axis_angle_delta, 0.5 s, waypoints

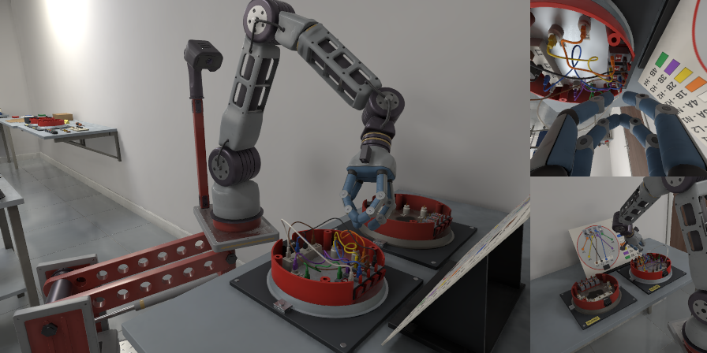R 418 -520 149, -47 -44 -77, 54 -83 14, 11, tips 19 -14 146, 18 13 147, -18 6 146, -18 -4 146. Base. Camera 23 -1037 414, 34 90 -27, 93 -36 -2

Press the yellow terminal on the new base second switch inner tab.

position: 2.0 5.8 7.7; rotation: 0.67 -0.33 -0.67 6.9; gripper: 3.3; thumb: 0.0 -1.1 0.0; index: 0.0 1.0 0.0; middle: 0.0 2.1 0.1; ring: 0.0 -2.3 0.1
